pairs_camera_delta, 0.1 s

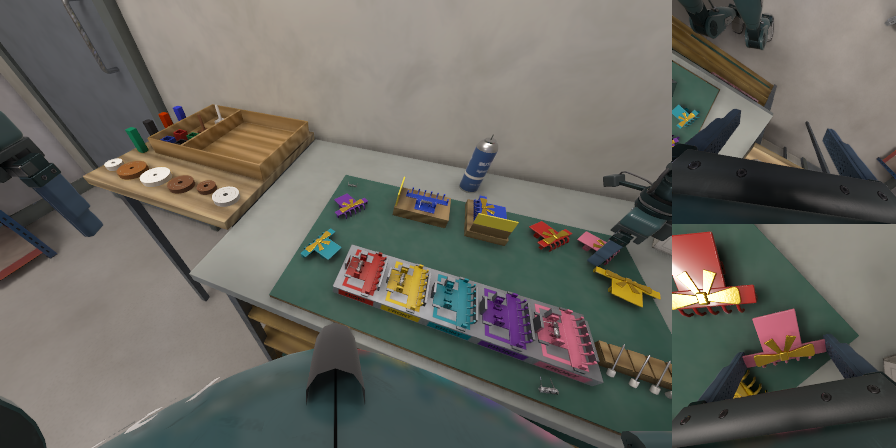R 614 56 569, 1 70 72, 84 -40 37, 100. L -343 0 286, 0 70 72, -100 0 0, 110. Base. Head 0 46. Camera 1310, 0 -70 -72

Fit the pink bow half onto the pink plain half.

R: position x=+0 y=-6 z=-6 rotation rx=+0.0 ry=+0.0 rz=-0.1 grip=-8 | L: position x=+0 y=+0 z=+0 | base forward=+0 left=+0 turn_left=+0.0 | head pan=+0.1 tilt=+0.0
